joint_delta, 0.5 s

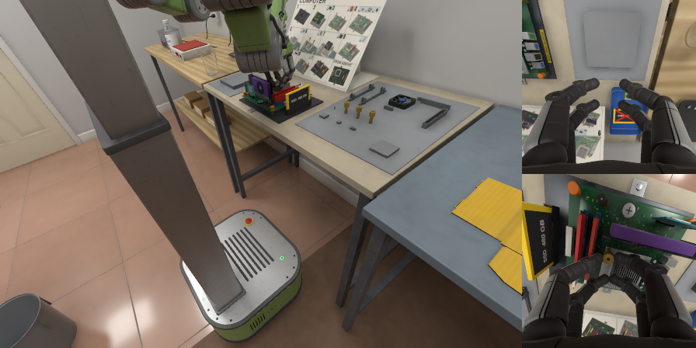R joints -44 7 21 80 128 137 69, 390 106 871, 0 0 -100, -22 97 0, 13, tips 18 -15 146, 18 14 146, -18 7 145, -18 -7 146. L joints 28 -11 67 54 125 142 5, 460 398 952, 0 0 -100, 4 100 0, 28, tips 18 22 146, 18 -22 147, -18 -23 147, -18 22 146. Torso joints 777. Base. Camera -132 -549 1193, 37 65 -66, 80 -59 -13

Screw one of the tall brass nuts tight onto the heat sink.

R510503463546480526868487t500511496i500484493m500485493r500515493 L500499501501500500500499i500501500m500500500r500500500 B500500500
